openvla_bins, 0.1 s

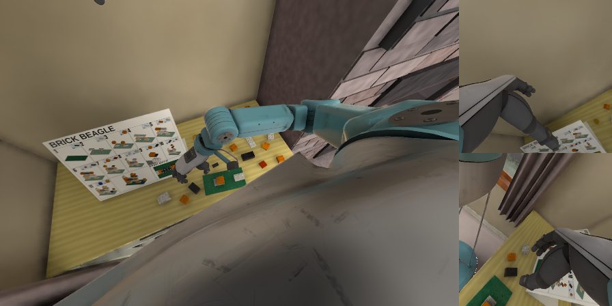R -114 72 507, 0 47 88, -94 29 -15, 56, tips 15 11 125, 24 82 126, 6 82 125. L -235 -288 258, 0 47 88, 53 75 -40, 96, tips 15 12 123, 21 -106 124, 4 -106 125. Base. Camera 1417, 0 -47 -88

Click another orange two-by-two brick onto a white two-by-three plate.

120 138 138 128 139 147 149 128 128 128 128 128 128 128 128 128 128 128 128 128 128 128 255 128 128 128 128 128 128 128 128 128 128 128 128
